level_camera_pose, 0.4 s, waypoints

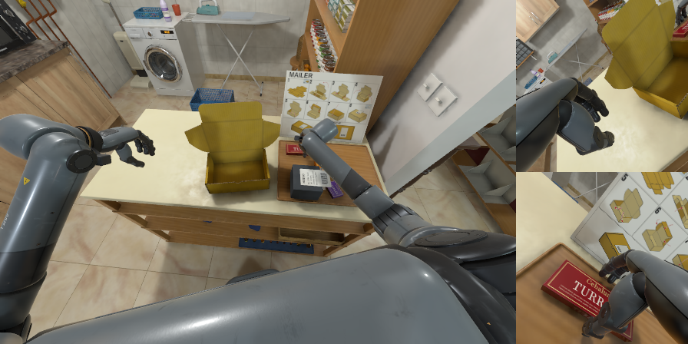R 220 604 569, -1 100 1, 6 -1 100, 77, tips 17 0 124, 28 94 125, 6 93 124, -17 93 121. L -339 395 332, 2 100 9, -22 9 -97, 26, tips 16 -25 124, 25 -68 125, 6 -68 124, -15 -69 121. Base. Head -12 55. Camera 1479, 0 82 57, 100 0 0
R555651392499600501506499600077t500500500i500500500m500500500r500500500 L415599333502600509478509403026t500500500i500500500m500500500r500500500 B500500500 E500500

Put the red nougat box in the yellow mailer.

R555654392499600500506500600078m500501501 E499499
